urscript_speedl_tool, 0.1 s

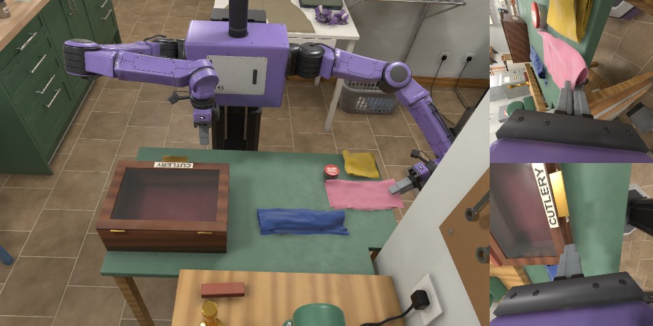R -97 739 775, 0 98 -17, -1 17 98, 0. L 548 912 728, -82 53 -23, 54 84 0, 6. Base. Camera 931, 3 73 68, 100 -4 0

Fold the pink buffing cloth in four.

speedl(in_tool([0.000, 0.000, 0.000, 0.00, 0.00, 0.00]), a=5) # right
rq_move(255) # right
speedl(in_tool([0.000, 0.000, 0.000, 0.00, 0.00, 0.00]), a=5) # left
rq_move(235) # left
set_base([0.000, 0.000, 0.00])
